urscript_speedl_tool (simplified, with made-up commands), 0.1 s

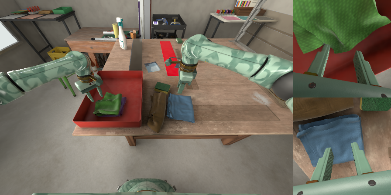R 175 373 376, 0 100 -1, 17 1 99, 34. L -284 434 367, 0 100 -9, -67 -7 -74, 44. Base. Head 0 50. Camera 496, 0 77 64, 100 0 0

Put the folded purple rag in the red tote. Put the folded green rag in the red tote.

right: speedl(in_tool([0.000, 0.000, 0.000, 0.00, 0.00, 0.00]), a=5)
right: rq_move(176)
left: speedl(in_tool([-0.004, -0.008, -0.002, -0.10, 0.06, -0.63]), a=5)
left: rq_move(152)
set_base([0.000, 0.000, 0.00])
set_head([0.00, 0.00])
